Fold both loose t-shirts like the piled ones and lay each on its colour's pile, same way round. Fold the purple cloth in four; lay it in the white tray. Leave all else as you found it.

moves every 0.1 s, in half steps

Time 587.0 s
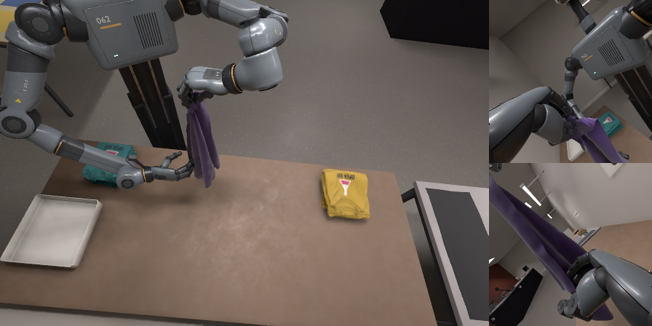C561 R455704368556514581582500443044t517517623i526577624m506577624r485577621e339648364 L476615361464593507591537483000t516455620i525441624m506442623r487446621e530603433

hold
hold
hold
hold
hold
R500498500500502502500
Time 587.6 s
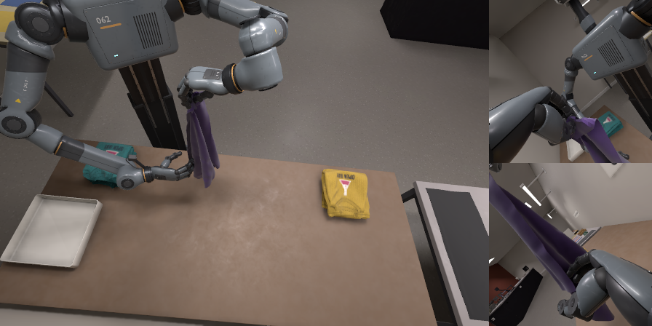C561 R455704368556514581582500443044t517517623i526577624m506577624r485577621e339648364 L476615361464593507591537483000t516455620i525441624m506442623r487446621e530603433

R498496500498504502500t500501500r500499500
R498496502496506504500i500499500m500499500
R500496504494510503500
R500496504493510505500t500504500r500495500
R502496504493510505500t500501500i500499500m500499500r500499500
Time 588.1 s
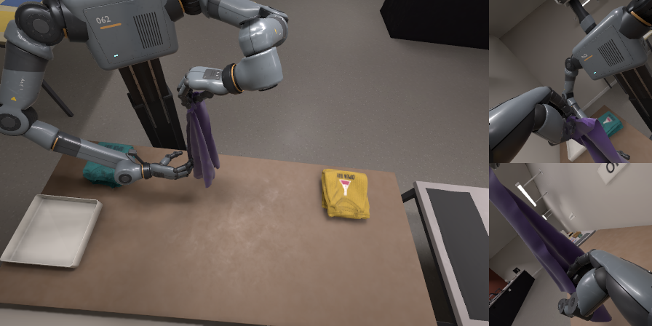C561 R455703368561520576578500437041t517519623i526576624m506576624r485574621e335648366 L476615361463593507591537483000t516455620i525441624m506442623r487446621e530603433

R502496504493510505500t500503500i500499500r500496500
R502498504493510505500t500499500m500499500r500501500
R502498504493510505500
R502498504494510503500t500499500i500499500m500499500
R504498504496510504500t500504500r500496500
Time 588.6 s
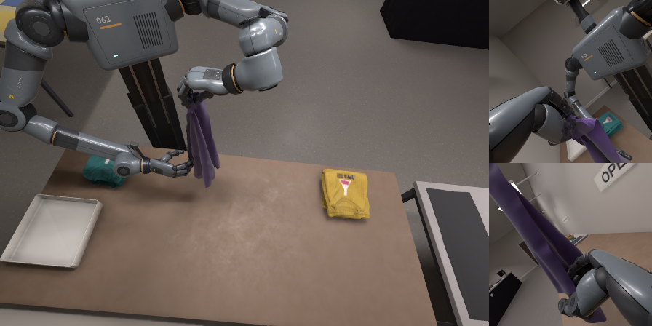C561 R456703369567527569572500430040t517519623i526575624m506575624r485575621e331650371 L476615361463593507591537483000t516455620i525441624m506442623r487446621e530603433

R503498506495510505500t500501500m500499500r500499500
R503498506493510507500t500502500r500496500
R505500509493510507500t500499500i500499500r500502500
R505500509495510505500
R505500509495510505500m500499500r500502500
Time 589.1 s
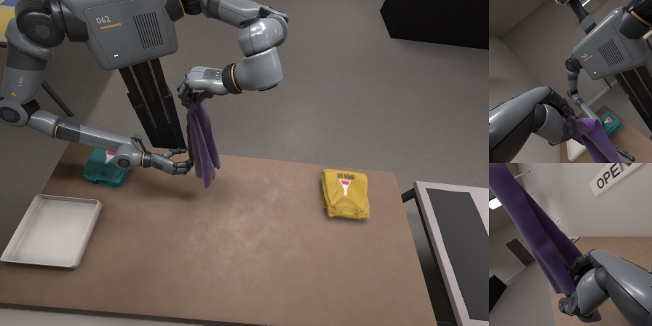C561 R457703371571535561565500424037t517520623i526574624m506574624r485574621e328653379 L476615361463593507591537483000t516455620i525441624m506442623r487446621e529603433

R507502511495510505500t500503500r500496500
R507502509493510505500t500501500i500499500r500499500
R505500507495508505500t500503500r500496500
R502502504498506504500t500499500r500502500
R502502502498502502500
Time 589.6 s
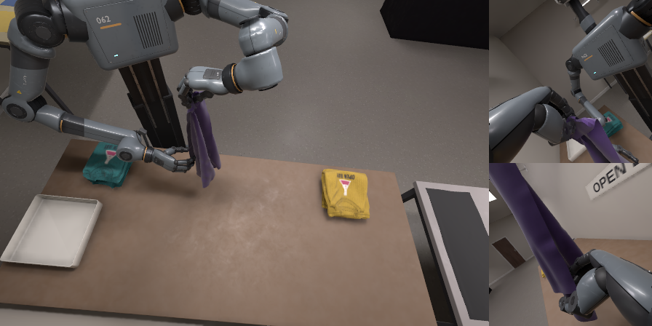C561 R458703372574540554559500419035t517522623i526573624m506573624r485572621e327657387 L476615362463593507591537483000t516455620i525441624m506442623r487446621e529603433

hold
hold
hold
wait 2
R504498504502500496500t500502500i500499500m500498500r500497500
R505498507507500493500t500503500m500499500r500495500
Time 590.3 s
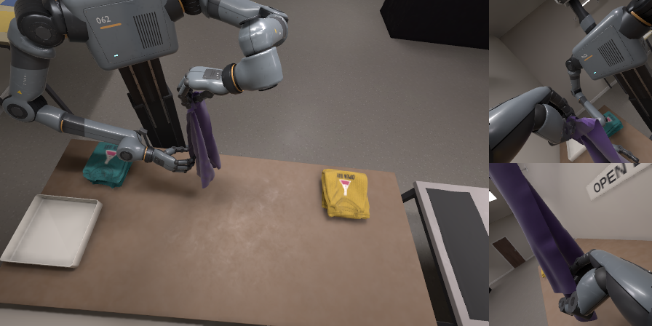C561 R459703372574540554559500420035t517521623i526573624m506573624r485573621e327658388 L476615361464593507591537483000t516455620i525441624m506442623r487446621e530603433

R507500507507500491500t501512498i500495500m500497500
R507500505507500491500t500503500i500497500m500496500r500497500
R506500501t500503500i500497500m500496500r500497500
R504500498t500501501i500497500m500496500r500495500
R502500498m500496500
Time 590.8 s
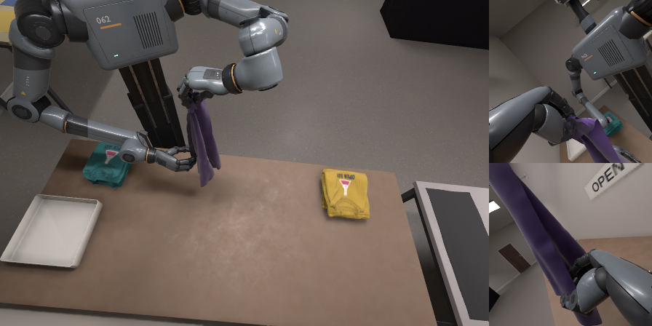C561 R461703373576533556559500420024t517528623i525568624m506568624r486566621e329659388 L476615361464593507591537483000t516455620i525441624m506442623r487446621e530603433

R502500496t500503500i500497500m500496500r500495500
R502500496t500504500i500497500m500496500r500496500
R502500498i499494500m500496500r500495500
R502500498t500504500i500497500m500496500
R502498496t500504500i500496500m500496500r500495500
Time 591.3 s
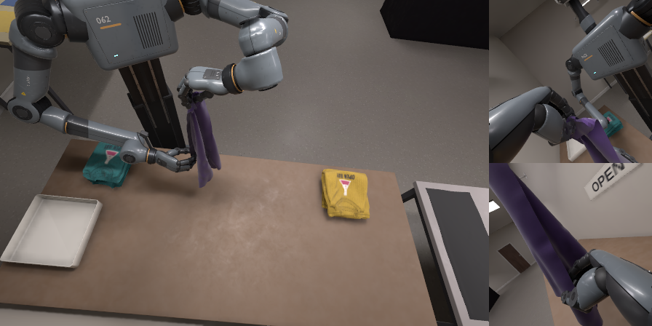C561 R461703372576533556559500420012t517533623i525562624m506561624r486559621e330659388 L476615361464593507591537483000t516455620i525441624m506442623r487446621e530603433

R502498496t500504500i500496500m500496500r500495500
R502500498t500504500m500496500r500495500
Rt500504500i500496500m500495500r500494500
Rt500504500i500496500m500495500r500494500
Rt500504500i500496500m500495500r500495500
